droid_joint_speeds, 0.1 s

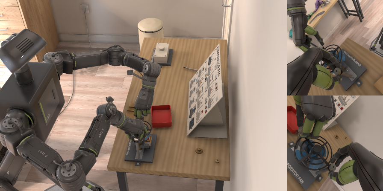R joints 82 31 -79 113 54 -81 61, 479 -30 1009, 0 0 -100, 94 35 0, 18, tips 14 30 124, 24 63 125, 6 62 125, -10 40 58, -22 40 53. L joints 76 37 -66 86 108 -84 -57, 477 112 1008, 0 1 -100, 25 97 1, 17, tips 15 -30 124, 24 -63 125, 7 -62 124, -10 -41 58, -22 -40 53. Torso joints 435. Base. Camera 781 -1083 2193, -18 74 -65, 98 18 -7

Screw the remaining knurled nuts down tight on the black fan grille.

[-0.04, 0.18, 0.09, -0.50, 1.20, 0.84, -2.47, 0.81, 0.000, 0.000, 0.000, 0.000, 0.000, 0.000, 0.000, 0.000, 0.000, 0.000, 0.000, 0.000, 0.000, 0.000, 0.000, -0.02, 0.43, -0.12, 0.86, -0.92, 0.83, 2.05, 0.78, 0.000, 0.000, 0.000, 0.000, 0.000, 0.000, 0.000, 0.000, 0.000, 0.000, 0.000, 0.000, 0.000, 0.000, 0.000, 0.000, 0.000, 0.000, 0.00]
